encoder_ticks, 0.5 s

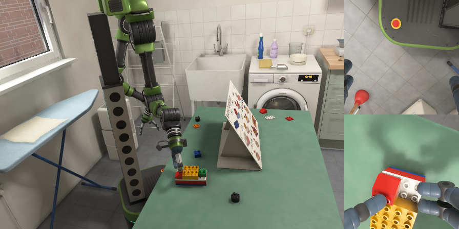R joints 92 1 106 -9 -53 -169, 46 -727 928, -5 -25 -97, 18 95 -26, 36, tips 0 -27 129, 12 26 130, -12 26 130. L joints 0 -29 79 0 -87 0, 103 219 614, 4 0 -100, -100 0 -4, 126, tips 0 75 145, 12 -74 147, -12 -74 147. Torso joints 695. Base. Camera -191 -1566 1627, 24 86 -44, 94 -32 -11
3090,2058,3255,1941,1449,122,36,0,-27,129,12,26,130,-12,26,130,2046,1716,2942,2050,1056,2045,126,0,75,145,12,-74,147,-12,-74,147,695,0,0,2048

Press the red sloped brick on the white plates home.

3091,2055,3219,1937,1484,129,38,0,-29,131,12,27,130,-12,26,130,2037,1716,2944,2055,1054,2053,126,0,75,145,12,-74,147,-12,-74,147,694,0,0,2048
